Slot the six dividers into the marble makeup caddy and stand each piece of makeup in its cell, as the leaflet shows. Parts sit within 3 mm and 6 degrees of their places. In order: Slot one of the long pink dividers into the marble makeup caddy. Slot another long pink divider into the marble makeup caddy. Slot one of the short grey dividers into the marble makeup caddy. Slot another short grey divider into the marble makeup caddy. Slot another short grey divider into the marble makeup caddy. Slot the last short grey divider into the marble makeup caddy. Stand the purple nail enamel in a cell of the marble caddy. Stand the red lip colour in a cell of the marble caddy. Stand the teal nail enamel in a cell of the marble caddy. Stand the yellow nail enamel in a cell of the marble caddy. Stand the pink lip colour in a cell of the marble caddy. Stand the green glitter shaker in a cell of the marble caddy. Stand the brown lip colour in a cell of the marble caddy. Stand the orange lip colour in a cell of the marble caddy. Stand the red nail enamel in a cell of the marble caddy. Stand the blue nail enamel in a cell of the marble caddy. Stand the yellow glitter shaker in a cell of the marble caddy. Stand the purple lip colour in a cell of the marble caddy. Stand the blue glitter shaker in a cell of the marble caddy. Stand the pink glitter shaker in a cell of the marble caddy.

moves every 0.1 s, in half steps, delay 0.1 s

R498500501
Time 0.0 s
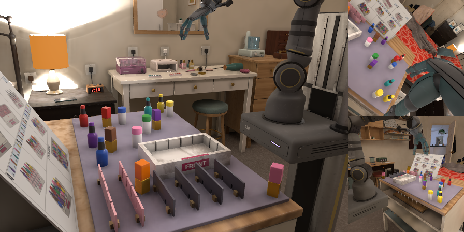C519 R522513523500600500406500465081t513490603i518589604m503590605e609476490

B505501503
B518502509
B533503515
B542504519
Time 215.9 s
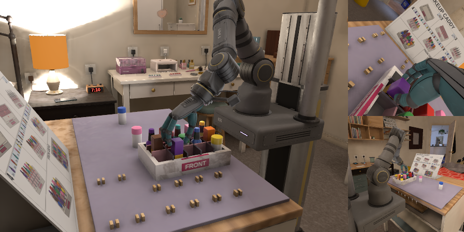C519 R507571411491600499409491459035t512521605i518568606m504568606e546488493

R482450527
R464448551
R445464581501500498500
R432480601501500496500
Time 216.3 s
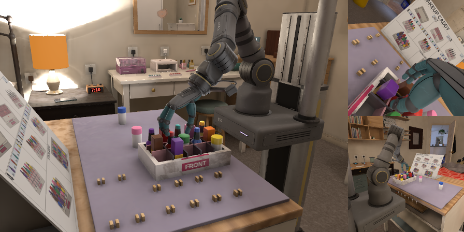C519 R504564415490600499409491459046t512510605i518569606m504568605e549485497

R424496611
R421502616501500496500e516488552
R423506616501500496500
R423506616501500496500
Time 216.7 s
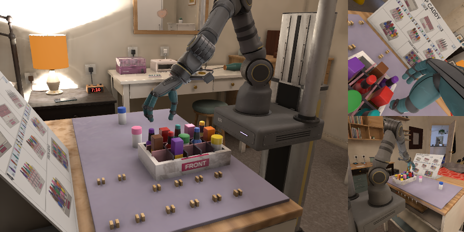C519 R492562432492600499409493458046t512510605i518569606m504568605e554481506

R425506617501500496500
R427504616501500496500
R430506620501500496500e480512565
R430504620501498496500
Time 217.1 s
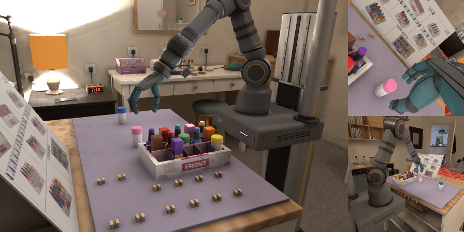C519 R479563452495600499409496458046t512510605i518569606m504568605e554481514

R430506620
R432504619501498496500
R434506619
R436506618501500496500
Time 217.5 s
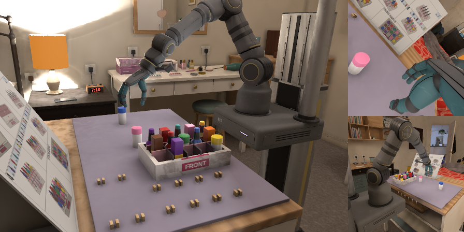C519 R468564473498600500410498457046t512510605i518569606m504568605e550485528

R440510611e478550572
R448514594
R462520568
R478524541
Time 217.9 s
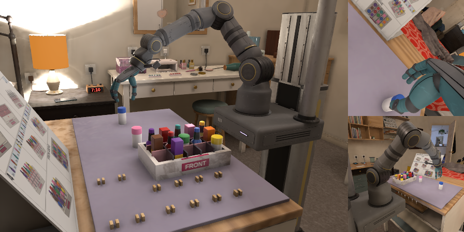C519 R458565492500600500410500457046t512510605i518569606m504568605e546493540

R490520517
hold
hold
hold
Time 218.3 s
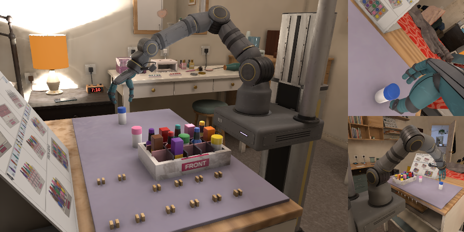C519 R455569497500600500410500457046t512510605i518569606m504568605e544496543

hold
R500514500
R498530499
R498540499
R498538499
